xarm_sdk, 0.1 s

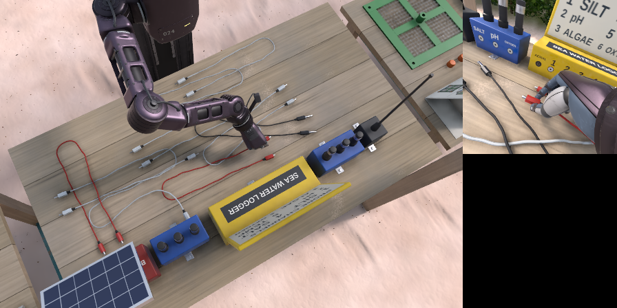R 515 100 39, 1 38 -93, 100 -2 1, 2, tips 13 29 105, 14 50 106, 6 37 55, -8 34 50, -18 33 45. Base. Camera 815 -268 1231, -25 20 -95, 49 87 6
arm.set_servo_cartesian([515.0, 99.5, 38.5, 179.7, -22.3, 88.9])
arm.set_gripper_position(22)
arm.move_thumb(12.8, 28.7, 104.7)
arm.move_index(13.6, 50.3, 105.5)
arm.move_middle(5.7, 36.5, 55.5)
arm.move_ring(-8.3, 33.5, 50.2)
arm.move_little(-17.8, 33.0, 45.4)
base.move(0.0, 0.0, 0.0)

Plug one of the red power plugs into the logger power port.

arm.set_servo_cartesian([516.9, 87.3, 71.3, 181.6, -22.5, 83.3])
arm.set_gripper_position(0)
arm.move_thumb(13.9, 40.0, 101.4)
arm.move_index(15.2, 39.4, 102.0)
arm.move_middle(5.6, 36.5, 54.4)
arm.move_ring(-8.3, 33.6, 48.8)
arm.move_little(-17.4, 32.9, 44.7)
base.move(0.2, 0.0, 0.0)
